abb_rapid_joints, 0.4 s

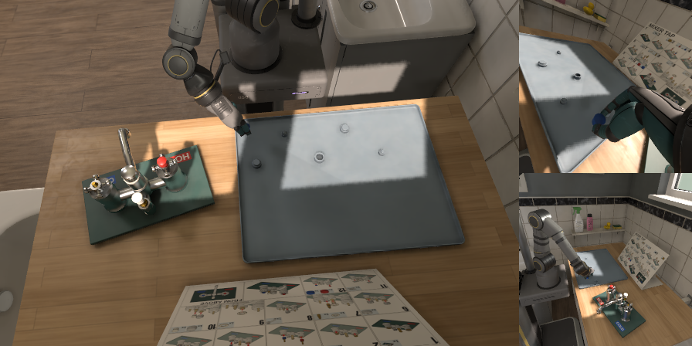R joints 46 0 6 144 56 53 -101, 309 -43 918, -15 30 -94, 90 44 0, 8, tips 13 25 104, 13 54 105, 6 37 55. Torso joints 538. Base. Camera 747 -16 1600, -42 0 -91, 7 100 -3
MoveAbsJ [46.3,0.1,6.3,143.7,55.9,52.9,-101.4], vmax, fine, tool0;
g_MoveTo 8.3;
Set_thumb [12.6,24.6,103.9];
Set_index [12.7,54.0,105.1];
Set_middle [5.6,36.9,55.3];
Set_torso [538.2];
Set_base [0.0,0.0,0.0];

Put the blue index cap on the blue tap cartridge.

MoveAbsJ [49.2,0.1,2.4,130.3,51.8,56.6,-84.4], vmax, fine, tool0;
g_MoveTo 0.0;
Set_thumb [13.2,32.2,102.4];
Set_index [13.7,46.5,103.1];
Set_middle [5.6,37.5,54.0];
Set_base [-0.1,0.0,0.0];
